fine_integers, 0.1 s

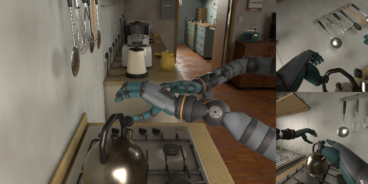R 353 351 231, -27 77 -57, 53 62 58, 41, tips 51 86 77, 26 139 103, 4 145 110, -9 39 58, -14 32 66. L 360 559 294, 76 32 -57, -53 -22 -82, 50, tips 15 -14 124, 21 -79 126, 4 -80 125, -12 -81 122, -28 -83 109. Camera -89 971 561, 67 -66 -35, -70 -71 0
35297,35114,23105,-5293,-23632,-10669,4076,5084,8605,7692,2579,13872,10277,390,14491,10981,-940,3943,5770,-1405,3179,6594,36031,55862,29432,-18820,12516,-6506,5036,1517,-1403,12430,2098,-7916,12553,405,-7962,12534,-1244,-8088,12162,-2765,-8287,10950

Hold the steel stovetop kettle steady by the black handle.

35310,35120,23099,-5296,-23630,-10665,4049,5094,8687,7698,2584,13898,10227,387,14488,10985,-1030,3746,5901,-1405,3279,6194,38187,56934,27547,-18820,12531,-6511,4141,1517,-1903,12430,2098,-7416,12553,405,-7462,12534,-1245,-7588,12162,-2764,-7970,10947
